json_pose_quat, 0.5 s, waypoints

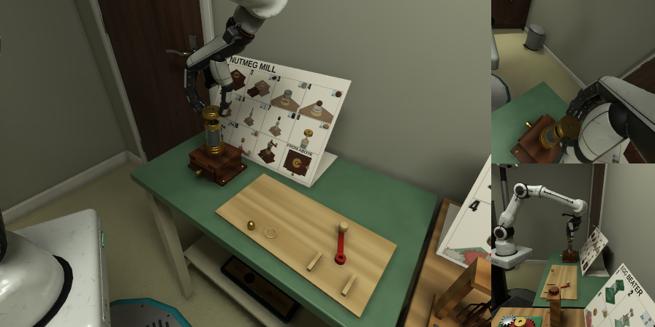R 520 257 204, 0 -1 -100, -62 78 0, 43, tips 21 35 176, 34 99 178, 8 99 177, -15 61 79, -31 60 72. Base. Camera 330 -362 513, 33 72 -61, 90 -43 -2
{"arm": {"position": [0.520, 0.257, 0.204], "rotation": [0.003, 0.330, -0.944, 0.003], "gripper": 0.043, "thumb": [0.021, 0.035, 0.176], "index": [0.034, 0.099, 0.178], "middle": [0.008, 0.099, 0.177], "ring": [-0.015, 0.061, 0.079], "little": [-0.031, 0.060, 0.072]}, "base": [0.000, 0.000, 0.000]}

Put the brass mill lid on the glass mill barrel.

{"arm": {"position": [0.519, 0.257, 0.180], "gripper": 0.028, "thumb": [0.023, 0.062, 0.169], "index": [0.032, 0.084, 0.174], "middle": [0.008, 0.085, 0.173], "ring": [-0.014, 0.061, 0.079], "little": [-0.030, 0.059, 0.073]}}
